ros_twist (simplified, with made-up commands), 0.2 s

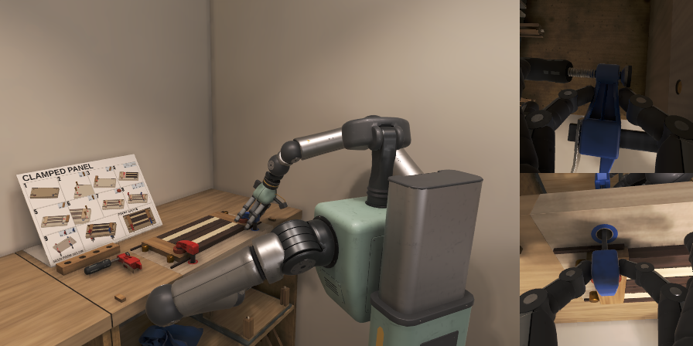R 547 136 915, 36 21 -91, -51 86 0, 18, tips 0 -20 144, 23 79 145, 0 16 145, -23 89 140. L 580 162 739, 90 -42 -15, 10 -13 99, 18, tips 0 18 143, 23 -77 145, 0 -17 146, -23 -78 145. Base. Camera -655 650 1413, 89 -39 -24, -40 -92 1

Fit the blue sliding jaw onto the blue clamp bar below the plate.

right_twist: {linear: {x: 0.000, y: 0.000, z: 0.000}, angular: {x: 0.00, y: 0.00, z: 0.00}}
right_gripper: {position: 0.004}
right_thumb: {thumb_x: 0.000, thumb_y: 0.000, thumb_z: 0.000}
right_index: {index_x: 0.000, index_y: 0.000, index_z: 0.000}
right_middle: {middle_x: 0.000, middle_y: 0.000, middle_z: 0.000}
right_ring: {ring_x: 0.000, ring_y: 0.000, ring_z: 0.000}
left_twist: {linear: {x: 0.000, y: -0.001, z: -0.009}, angular: {x: 0.00, y: 0.00, z: 0.00}}
left_gripper: {position: 0.003}
left_thumb: {thumb_x: 0.000, thumb_y: 0.000, thumb_z: 0.000}
left_index: {index_x: 0.000, index_y: 0.000, index_z: 0.000}
left_middle: {middle_x: 0.000, middle_y: 0.000, middle_z: 0.000}
left_ring: {ring_x: 0.000, ring_y: 0.000, ring_z: 0.000}
cmd_vel: {linear: {x: 0.000, y: 0.000}, angular: {z: 0.00}}
